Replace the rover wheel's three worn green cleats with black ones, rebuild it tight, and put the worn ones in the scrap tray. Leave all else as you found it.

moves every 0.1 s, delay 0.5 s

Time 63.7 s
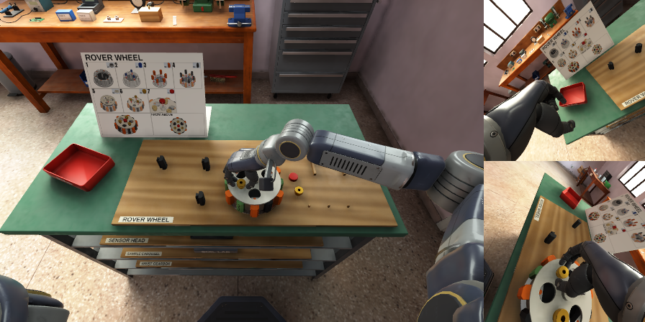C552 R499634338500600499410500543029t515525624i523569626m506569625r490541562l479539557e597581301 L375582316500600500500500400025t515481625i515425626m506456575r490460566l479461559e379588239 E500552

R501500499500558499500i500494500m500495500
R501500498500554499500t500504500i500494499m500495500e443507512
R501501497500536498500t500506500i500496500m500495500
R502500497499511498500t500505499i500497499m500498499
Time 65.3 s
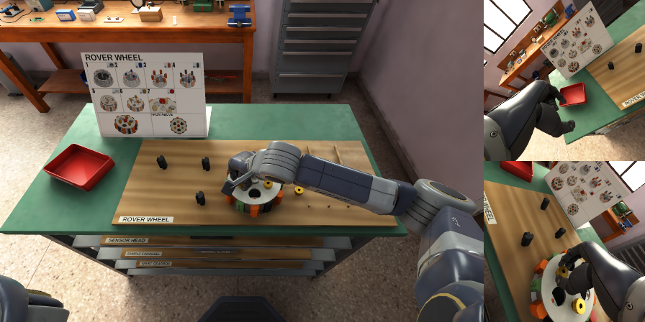C552 R499634338500600500437500578017t517531624i523563625m505564624r491540561l479539555e592594298 L375582316500600500500500400025t515481625i515425626m506456575r490460566l479461559e379588239 E500552

R501499499500451500500r500501499
R500499499500446500500e460489527
R500500499500443500500
R500499499500442500500e446481526
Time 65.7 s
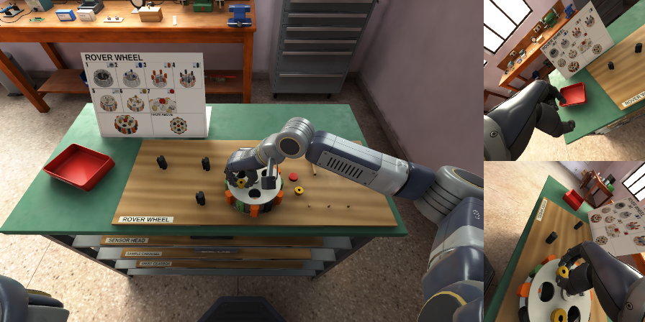C552 R500634338501600500403501524017t516531624i523562625m505564624r490541558l479540553e595587300 L375582316500600500500500400025t515481625i515425626m506456575r490460566l479461559e379588239 E500552

R500499499500442500500
R500499499500444500500t500516495i499491497m499492497r500501499e444481515
R500499498500465500500t500506498i500497499m500497499
R500499498500492499500t500499500i500501500m500501500r500499500
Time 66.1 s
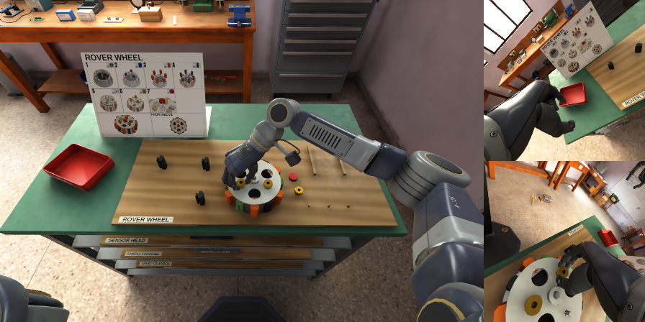C552 R500634338501600500412500453018t515530624i523562625m506564625r490542557l478541551e583584308 L375582316500600500500500400025t515481625i515425626m506456575r490460566l479461559e379588239 E500552

R501500498500522499500t499499500i499502500m501503500r500499500
R501500499501546500500t499498500i499503500m500504500e543513490
R502500499501557500500t500498500i500503500
R502500498500559500500e555518477
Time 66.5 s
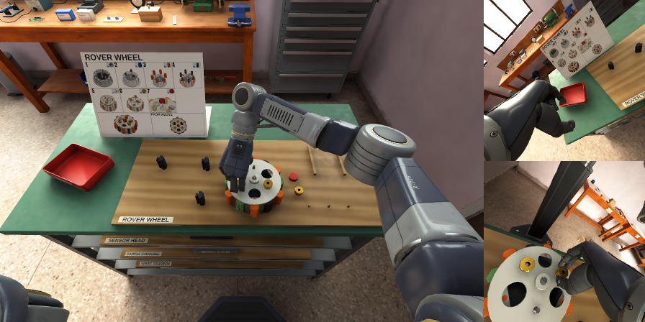C552 R500633338500600500479500402018t515530624i524562625m506564625r490542556l478541551e560576317 L375582315500600500500500400025t515481625i515425626m506456575r490460566l479461559e379588238 E500552

R501499499500558501500t500499500i500503500r500500502l500499501
R500499499501556501500i500502500r500501504l500499503e544510474
R500499499501552500500t500499500m500501500r500499505
R500499498500548501500i500501500l501499506
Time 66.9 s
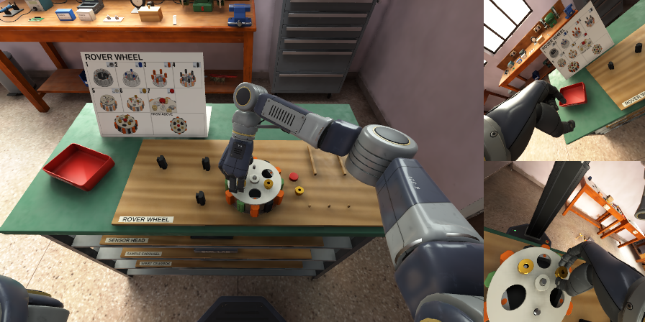C552 R500634338501600500456500410024t515527624i523564625m507566625r490542556l478541551e567578316 L376582315500600500499500400025t515481625i515425626m506456575r490460566l479461559e379588238 E500552

R500500498500545501500r500500502e513520480
R501500499501544501500r500500502e500533480
R501499500501545500500r500500502l500500502
R501499499500546500500r500500502
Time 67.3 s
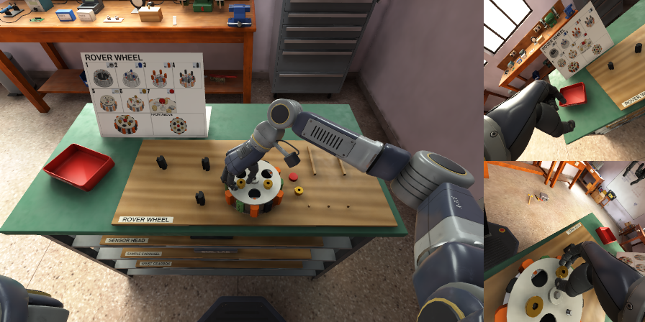C552 R500634338501600500403501476027t515526624i523568625m506568625r490542558l478540552e588585305 L375582315500600500500500400025t515481625i515425626m506456575r490460566l479461559e379588239 E500552

R500499499500548500500r500500502
R500499500501551499500r500500502
R500500499501552499500
R501500499500553499500t500504500i500496500m500496500r500499501e452507517
